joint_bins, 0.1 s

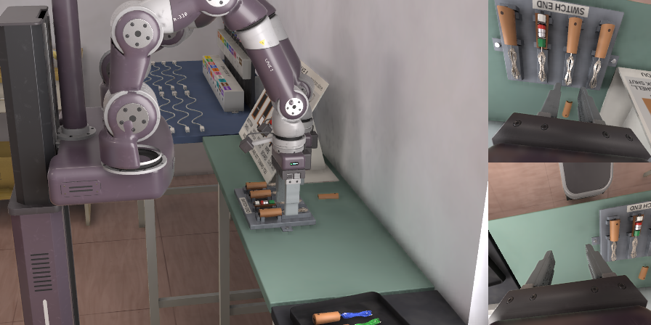R joints 0 6 46 101 0 27 0, 379 -187 103, 0 0 -100, -2 100 0, 60. L joints -21 49 1 101 0 30 18, 460 39 65, -1 0 -100, 5 100 0, 34. Torso joints 703. Base. Camera 34 -1517 722, 17 92 -36, 98 -18 0

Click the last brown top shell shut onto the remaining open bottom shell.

128 128 128 128 128 128 128 162 132 143 124 106 128 139 121 91 128 128 128 128
